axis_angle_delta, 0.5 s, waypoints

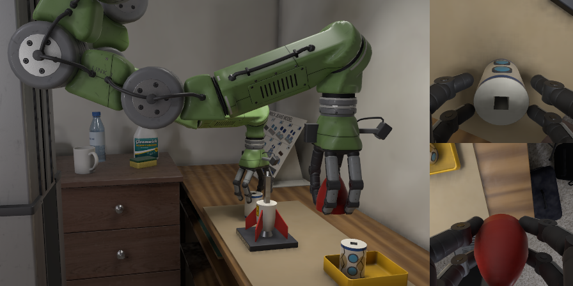R 447 -244 1023, 0 0 -100, -10 -100 0, 34, tips 19 -25 146, 18 25 146, -18 25 146, -18 -26 146. L 463 343 859, 0 0 -100, -85 -52 0, 58, tips 18 37 146, 18 -36 146, -18 -37 146, -18 37 146. Base. Camera 130 -917 1248, 16 97 -17, 99 -16 0

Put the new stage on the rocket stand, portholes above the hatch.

right position: 0.0 0.0 0.0; gripper: 1.9; thumb: 0.0 1.5 -0.5; index: 0.2 -2.3 -0.8; middle: 0.2 -2.2 -0.8; ring: 0.2 2.3 -0.8
left position: 0.0 0.0 -0.1; gripper: 4.4; thumb: 0.0 -0.8 0.0; index: 0.0 0.8 0.0; middle: 0.0 0.8 0.0; ring: 0.0 -0.8 0.0
base: 0.0 0.0 0.0
